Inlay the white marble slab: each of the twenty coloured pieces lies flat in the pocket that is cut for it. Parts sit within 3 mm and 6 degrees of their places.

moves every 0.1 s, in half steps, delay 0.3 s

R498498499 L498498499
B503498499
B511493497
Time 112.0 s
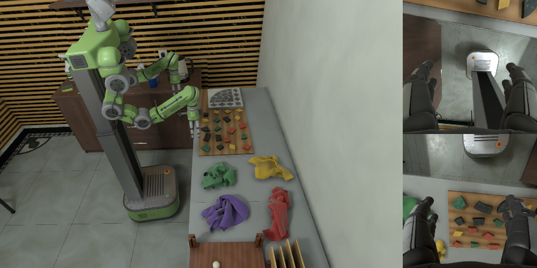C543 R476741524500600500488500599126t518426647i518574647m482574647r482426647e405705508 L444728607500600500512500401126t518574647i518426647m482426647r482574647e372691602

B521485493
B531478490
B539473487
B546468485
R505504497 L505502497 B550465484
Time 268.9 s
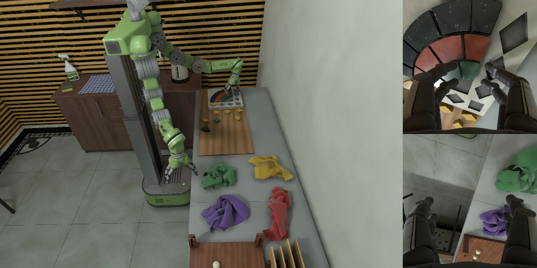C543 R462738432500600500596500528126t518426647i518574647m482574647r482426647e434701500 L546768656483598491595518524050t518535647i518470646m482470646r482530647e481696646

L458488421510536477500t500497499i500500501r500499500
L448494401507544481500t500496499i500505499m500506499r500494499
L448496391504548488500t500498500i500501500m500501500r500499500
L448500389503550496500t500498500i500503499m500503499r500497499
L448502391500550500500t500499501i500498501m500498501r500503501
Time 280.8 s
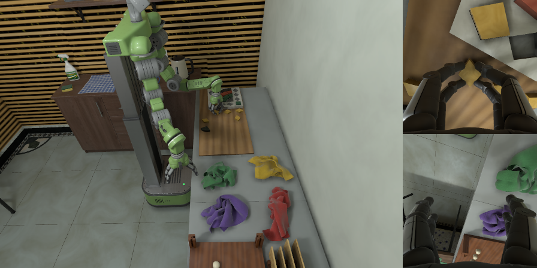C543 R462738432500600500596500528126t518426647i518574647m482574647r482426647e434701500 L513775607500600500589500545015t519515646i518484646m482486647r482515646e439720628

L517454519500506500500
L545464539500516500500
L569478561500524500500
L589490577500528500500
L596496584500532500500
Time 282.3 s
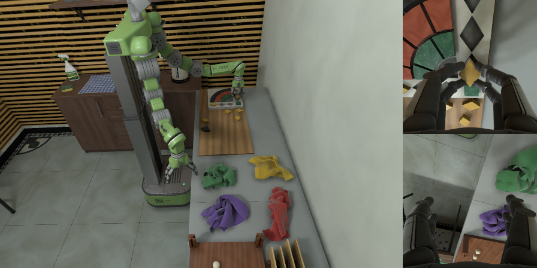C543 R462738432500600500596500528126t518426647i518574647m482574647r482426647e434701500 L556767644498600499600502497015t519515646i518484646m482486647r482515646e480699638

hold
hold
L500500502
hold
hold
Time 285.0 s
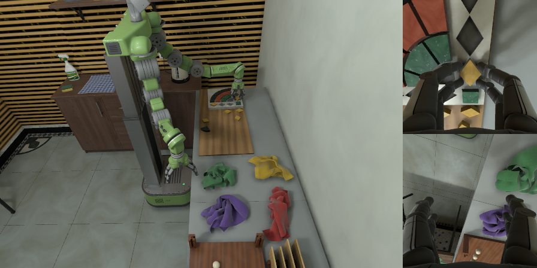C543 R462738432500600500596500528126t518426647i518574647m482574647r482426647e434701500 L557771645500600500600500497026t519521646i518479646m482480646r482521646e480700638

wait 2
L498486502t500499500i500500501
L498474500m500500501
L498468490i500502500r500499500
L494470475500498500500t500501500i500501500m500501500r500499500
L493474442500494500500t500500501i500502499
L488484409500492500500i500501500
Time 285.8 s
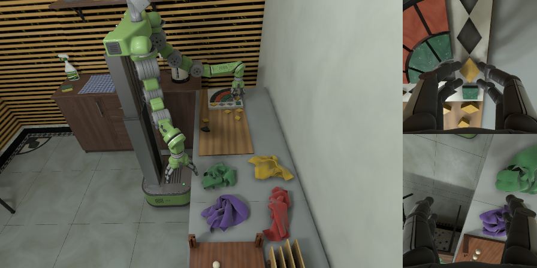C543 R462738432500600500596500528126t518426647i518574647m482574647r482426647e434701500 L557767644500600499600500497027t519520646i518478647m482479647r482521646e480700638

L485492384500490500500
L485498374500488500500
L486504370500488500500
L485510372500488500500
L486516382498490500500
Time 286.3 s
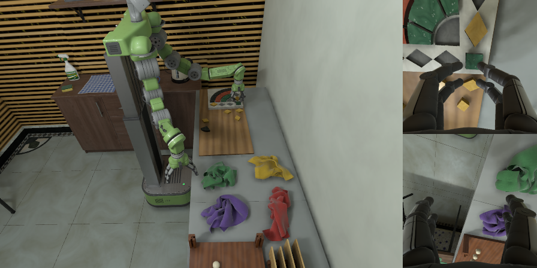C543 R462738432500600500596500528126t518426647i518574647m482574647r482426647e434701500 L554763622501600500600499504025t519520647i518479647m482480647r482520646e477701630

L485522399498490502500
L490524432
L493520465498498500500
L496510489
hold
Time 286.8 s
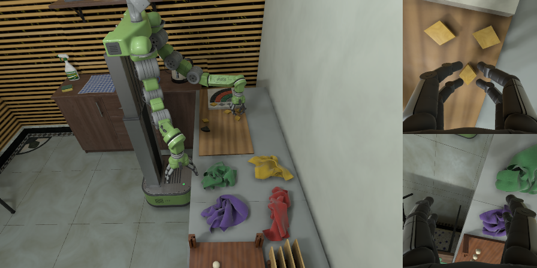C543 R462738432500600500596500528126t518426647i518574647m482574647r482426647e434701500 L551767590500600501599500514025t519520647i518479647m482480647r482520646e477700615

hold
hold
hold
hold
hold
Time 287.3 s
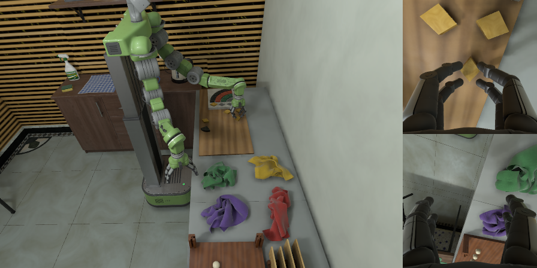C543 R462738432500600500596500528126t518426647i518574647m482574647r482426647e434701500 L551769587500600500599500514025t519520647i518479647m482480647r482520646e478699613

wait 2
L498508502
L498518500500500498500
L498522500
L498518500
L498510502
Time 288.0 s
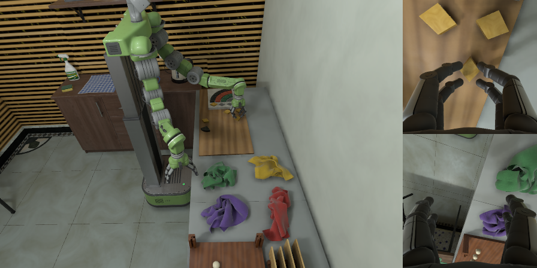C543 R462738432500600500596500528126t518426647i518574647m482574647r482426647e434701500 L551770587500600500599500514025t519520647i518479647m482480647r482520646e478699613

hold
hold
Lt500496499i500503500m500503500r500498500
Lt500494499i500505500m500505500r500495500
Lt500494500i500505500m500505500
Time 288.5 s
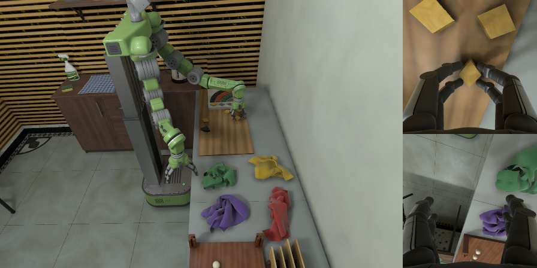C543 R462738432500600500596500528126t518426647i518574647m482574647r482426647e434701500 L551774587501600500599499514025t519520647i518479647m482480647r482520646e478699613

Lt500495500i500505500m500505500r500495500
Lt500499499i500503499m500504499r500498499
Lt500495497i500508496m500509496r500493497
Lt500492496i500513494m500514494r500488495
Lt499491496i500513495r500487495
Li500512496
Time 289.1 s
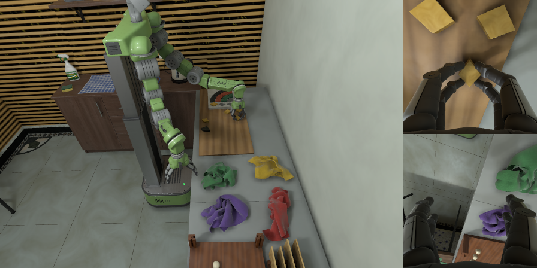C543 R462738432500600500596500528126t518426647i518574647m482574647r482426647e434701500 L551774587501600500599499514016t519516647i518483647m482483647r482517647e478699613

hold
hold
L498480502
L497462504
L498452512
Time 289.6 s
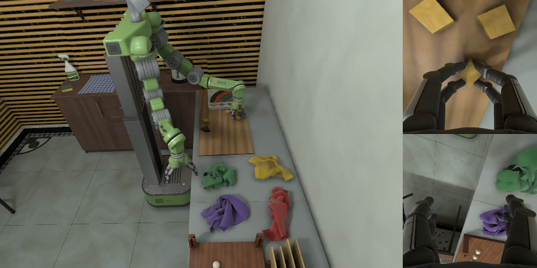C543 R462738432500600500596500528126t518426647i518574647m482574647r482426647e434701500 L551774587501600500599499514014t519515646i518485646m482485646r482516646e478699613

L500454528500502500500
L502464565500504502500
L505476600500506502500
L507488623500508500500
L510496635500508500500
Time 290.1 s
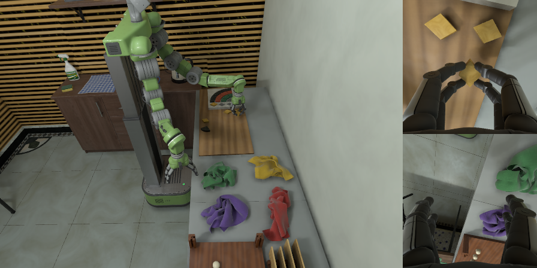C543 R462738432500600500596500528126t518426647i518574647m482574647r482426647e434701500 L551764591501600500599499513014t519515646i518485646m482485646r482516646e477700614

L507500637500508502500
L507500637502508500500
L508502635502508500500
L508504633500508500500
L507508627500508498500
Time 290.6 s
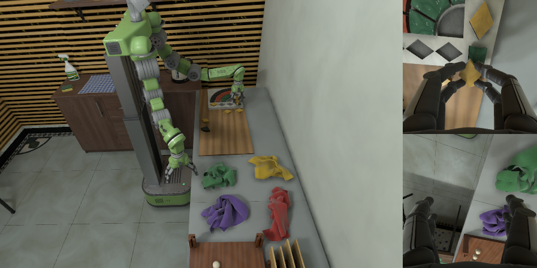C543 R462738432500600500596500528126t518426647i518574647m482574647r482426647e434700500 L554763625500600499600500506014t519515646i518485646m482485646r482516646e476702629

L507512610502506498500
L505510576502504498500
L500508538
L498504514
hold
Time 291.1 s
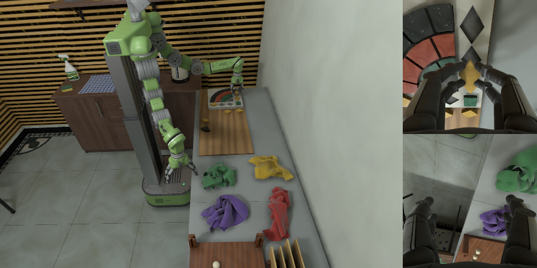C543 R462738432500600500596500528126t518426647i518574647m482574647r482426647e434701500 L556765658500600499600499499014t519515646i518485646m482485646r482516646e479698643

hold
hold
hold
L500504502500502500500
L500508500
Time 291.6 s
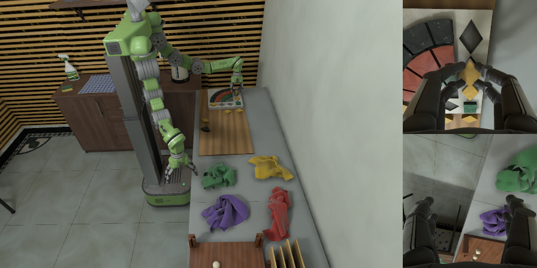C543 R462738432500600500596500528126t518426647i518574647m482574647r482426647e434701500 L556766661501600500600499499014t519515646i518485646m482485646r482516646e480698645

L498510500
L498508500
L498508502
L498508502
L498508502
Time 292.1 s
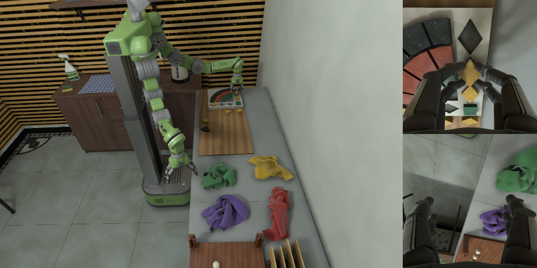C543 R462738432500600500596500528126t518426647i518574647m482574647r482426647e434701500 L557768661501600500600499498014t519515646i518485646m482485646r482516646e480698645

L500506502t500493498i500508497m500509497r500490497
L498504500t500498499i500503499m500503499r500497499
Lt500501500i500499500m500499500r500501500
Lt500501500i500499500m500499500r500501500
Lt500502500i500498500m500498500r500502500
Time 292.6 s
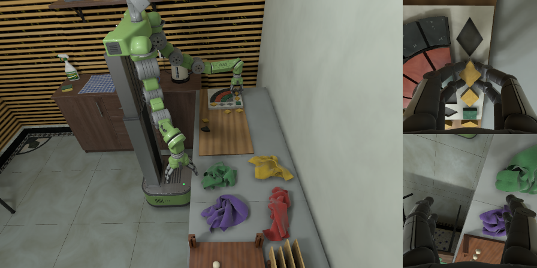C543 R462738432500600500596500528126t518426647i518574647m482574647r482426647e434701500 L557771661501600500600499498014t519515646i518485646m482485646r482516646e481697645

Lt500502500i500498500m500498500r500502500
Lt500503500i500497500m500496500r500503500
hold
Lm500498500r500501500
hold
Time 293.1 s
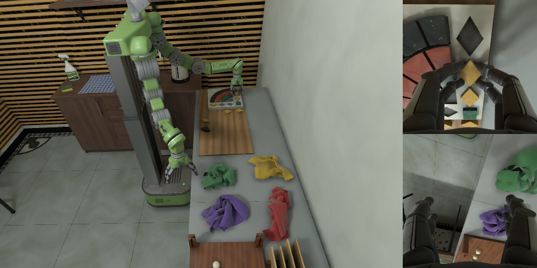C543 R462738432500600500596500528126t518426647i518574647m482574647r482426647e434701500 L557771661501600500600499498020t519518646i518482646m482482646r482519646e481698645

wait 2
L498488502
L496474499
L491466493500496500500i500499500m500499500
L481468481500492502500i500500501m500500501r500499500
L458476455500482502500i500500501m500501500
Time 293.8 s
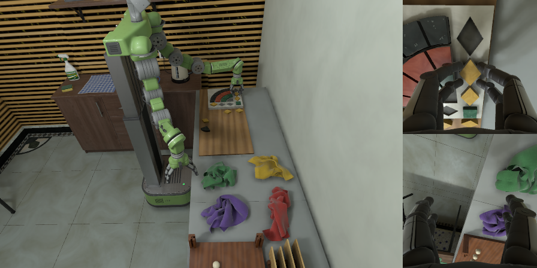C543 R462738432500600500596500528126t518426647i518574647m482574647r482426647e434701500 L557769661501600500600499498024t519520646i518480646m482480646r482521647e481698645

L438484430500470502500i500501500m500501500
L423494411500462502500i500500499
L414498402500460502500
L410500399500458502500
L412502399500458502500
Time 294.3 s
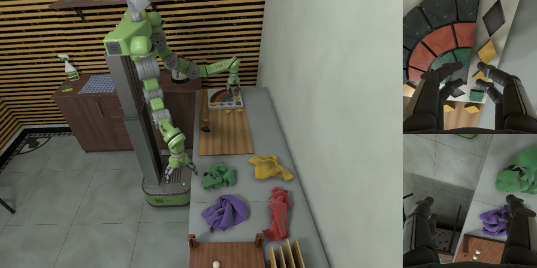C543 R462738432500600500596500528126t518426647i518574647m482574647r482426647e434701500 L547763649501600500599499515024t519520646i518480647m482480647r482520646e471704640

L414502400498458502500
L414502402498458502500
L412502401497456504500
L412502399498456502500
L412506399498458502500
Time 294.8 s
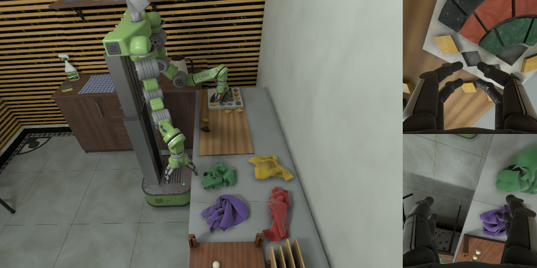C543 R462738432500600500596500528126t518426647i518574647m482574647r482426647e434701500 L523763621501600501586499552024t519520646i518480646m482480647r482520646e449715630

L412512401498460502500
L419520409500462502500
L429526420498466502500
L452526446498476502500
L474522472498486502500
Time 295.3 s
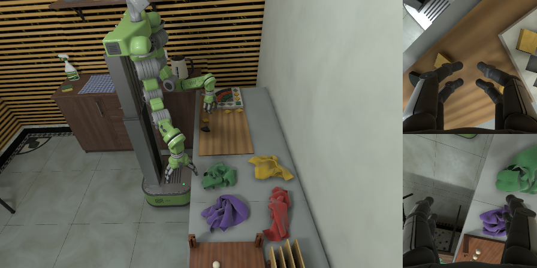C543 R462738432500600500596500528126t518426647i518574647m482574647r482426647e434701500 L500764594501600501559499580024t519520646i518480646m482480647r482520646e433720627

L489512490
hold
L498500502
hold
hold
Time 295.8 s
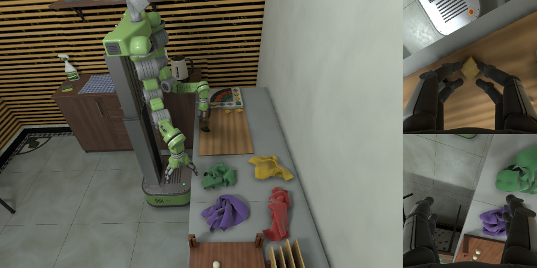C543 R462738432500600500596500528126t518426647i518574647m482574647r482426647e434701500 L492770584500600501546499589024t519520646i518480646m482480647r482520646e429722627

L500508502
L500520502498502500500
L500522502
L500518502
L497510504500500500500
hold
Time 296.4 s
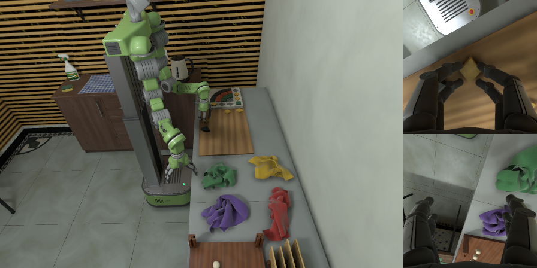C543 R462738432500600500596500528126t518426647i518574647m482574647r482426647e434701500 L491772584500600500547500588024t519520646i518480646m482480647r482520646e429722627

L498500502t500498500i500502500m500503500r500498500
Lt500496500i500504500m500505500r500495500
Lt500496500m500505500
Lt500496500i500504500m500505500r500495500
Lt499500500i500504500m500500499r500501500
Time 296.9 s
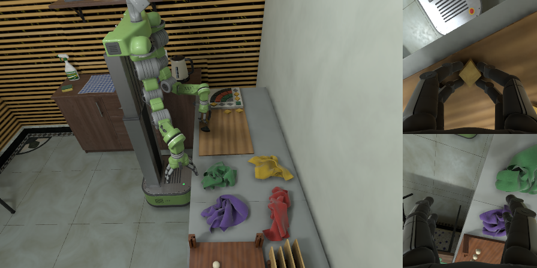C543 R462738432500600500596500528126t518426647i518574647m482574647r482426647e434701500 L492775584500600500547500588022t519519646i518481646m482482647r482519646e429723628

Lt500498499i500502499m500504498r500496498
Lt500494497i500507497m500510496r500491496
Lt500493497i500508497m500511496r500489496
Lt500494498m500510497
hold
Lr500491497
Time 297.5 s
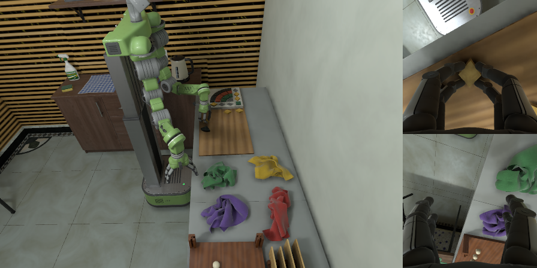C543 R462738432500600500596500528126t518426647i518574647m482574647r482426647e434701500 L492775584500600500547500588016t519516646i518484646m482484646r482516646e429723628

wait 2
L500480502
L499462504
L504454511500504500500
L515454523500508500500t500494498i500509497m500511496r500490497
L533464550500516500500t500493497i500511496m500513495r500488496
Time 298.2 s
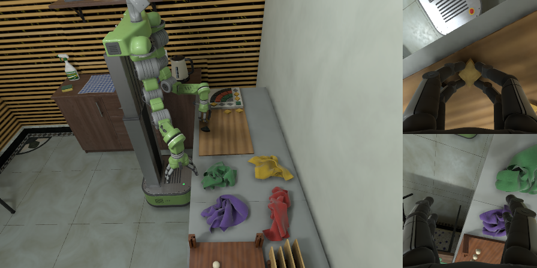C543 R462738432500600500596500528126t518426647i518574647m482574647r482426647e434701500 L492772584500600499547500588015t519516646i518484646m482485646r482516646e429722628

L553478577502524500500t499492497i500512495m500514495r500487495
L566490595502532500500
L571496604500536500500
L572500608500536500500t500492497i500511496
L572500608502536498500
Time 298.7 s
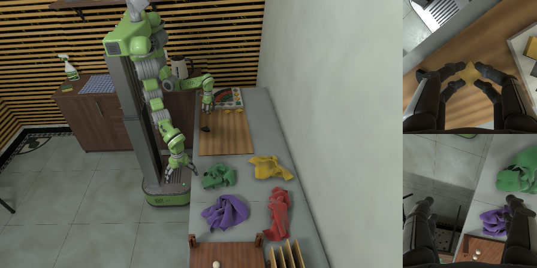C543 R461738432500600500596500528126t518426647i518574647m482574647r482426647e434701500 L501763597500600499559501580015t519515646i518485646m482485646r482516646e432720628

L574498609502536498500
L574498609502536498500
L575500607500536498500
L573500606500536498500
L574498609503536496500
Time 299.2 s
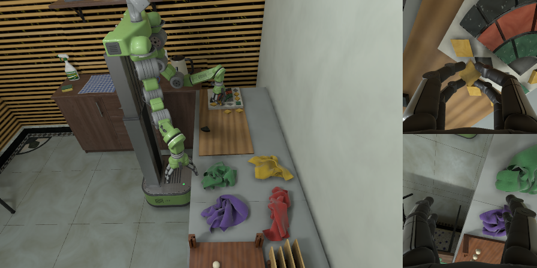C543 R462738432500600500596500528126t518426647i518574647m482574647r482426647e434701500 L521763626499600499583502556015t519515646i518485646m482485646r482516646e444716631

L574498609503536496500
L574502609500536498500
L573504606500536498500
L568508597500534498500
L560510586502528498500
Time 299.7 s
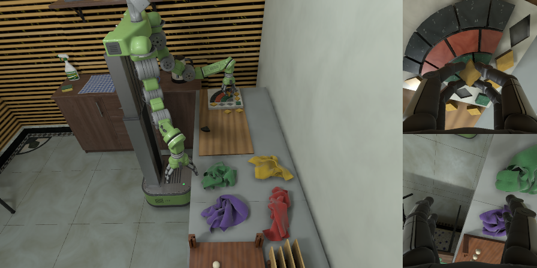C543 R462738432500600500596500528126t518426647i518574647m482574647r482426647e434701500 L541763654499600499597502525015t519515646i518485646m482485646r482516646e464708640

L540510559503518496500
L520508529501510496500
L507506509
hold
L498498500
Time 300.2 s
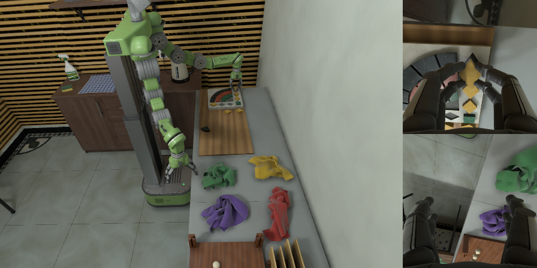C543 R462738432500600500596500528126t518426647i518574647m482574647r482426647e434701500 L556767676498600499600502501015t519515646i518485646m482485646r482516646e484692653

hold
hold
L498502500500500498500
L496506499
L496508501
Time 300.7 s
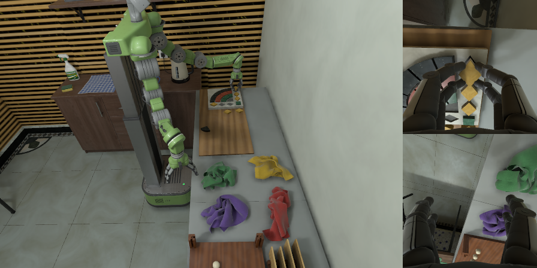C543 R462738432500600500596500528126t518426647i518574647m482574647r482426647e434701500 L557767677499600499600501500015t519515646i518485646m482485646r482516646e485690654

L496508501500500498500
L498506502
L498508500
L498506500
L496506499t500494498i500508497m500510497r500490497
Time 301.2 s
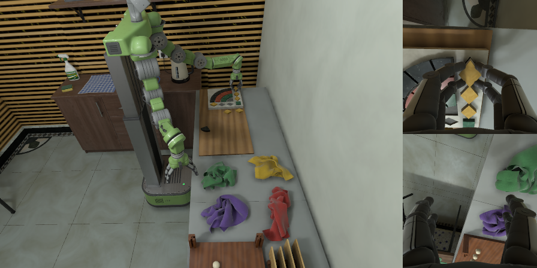C543 R462738432500600500596500528126t518426647i518574647m482574647r482426647e434701500 L557769677500600500600500500015t519515646i518485646m482485646r482516646e484692654

Lt500498499i500503499m500503499r500497499
Lt500501500i500499500m500499500r500501500
Lt500501500i500499500m500499500r500501500
Lt500502500i500498500m500498500r500501500
Lt500502500i500498500m500498500r500502500
Lt500502500i500498500m500498500
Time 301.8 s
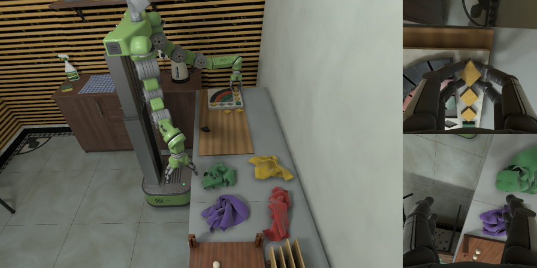C543 R462738432500600500596500528126t518426647i518574647m482574647r482426647e434701500 L557771677500600500600500500017t519516646i518484646m482484647r482517647e485692654

Lt500501500
Lm500497500r500501500
Lt499501500i500499500r500501500
Lr500501500
Li500499501r500501500
hold
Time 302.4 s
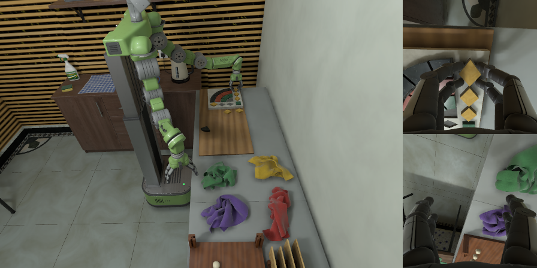C543 R462738432500600500596500528126t518426647i518574647m482574647r482426647e434701500 L557771677500600500600500500022t519519646i518481646m482481647r482519647e485692654

Li500499500
L498488502
L496474499
L493468491500494500500
L490468474500484500500m500501499r500499499
L479476442500462500500m500501500r500499500
L467486410500442500500i500501500
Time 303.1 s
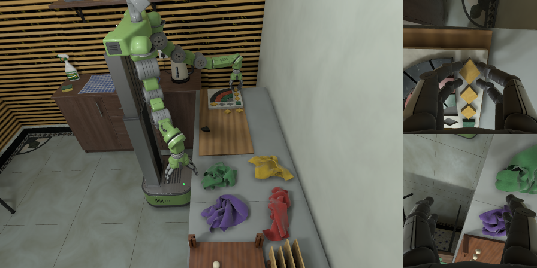C543 R462738432500600500596500528126t518426647i518574647m482574647r482426647e434701500 L557768677500600500600500500025t518520646i518479646m482479647r482520647e484692653

L459494386500428500500
L456498376500420502500
L457500374498416502500r500501500
L457502374498416502500
L457508374498416502500
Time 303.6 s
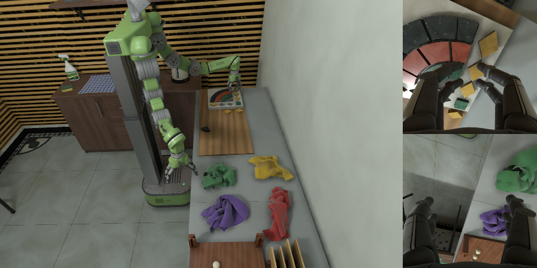C543 R462738432500600500596500528126t518426647i518574647m482574647r482426647e434701500 L551763658501600501592498540024t518520646i518480646m482480647r482520647e474703643

L456512376498416502500
L459520384498422500500
L465526398498434500500
L474526431498456502500
L485520465498476502500
